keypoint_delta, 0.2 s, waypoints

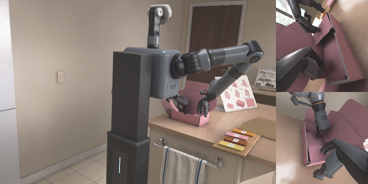R 451 469 1569, -1 100 -7, -19 6 98, 69, tips 17 6 124, 28 91 126, 6 91 124, -13 40 65. L 349 512 1732, 9 90 43, -98 0 21, 0, tips 17 -36 123, 24 -52 125, 6 -50 124, -14 -43 56. Base. Camera 557, 1 22 98, 100 -5 0

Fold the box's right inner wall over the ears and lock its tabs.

R503506497514505521493496505t500503499i500499500m500498500r500500497 L501505500497501498497501498t504486495i499507497m500504499r500500500 B500500500
